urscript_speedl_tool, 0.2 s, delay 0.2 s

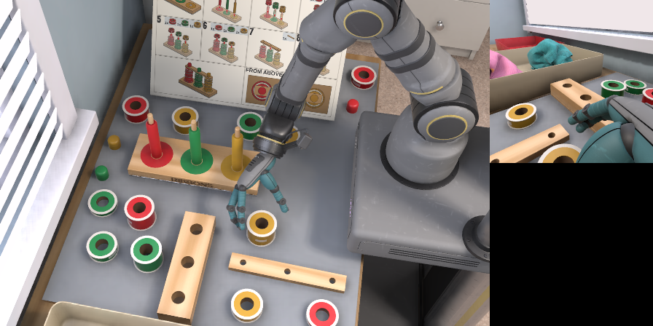R 50 1012 570, 28 71 -65, -92 0 -40, 78, tips 13 -6 104, 20 85 106, 5 85 105. Base. Camera 1848, 1 83 56, 100 -2 0

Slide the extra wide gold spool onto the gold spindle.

speedl(in_tool([-0.060, 0.005, 0.060, 0.02, -0.01, 0.01]), a=5)
rq_move(87)
set_thumb([0.001, 0.037, 0.001])
set_index([0.000, -0.036, -0.002])
set_middle([0.000, -0.041, 0.000])
set_base([0.000, 0.000, 0.00])
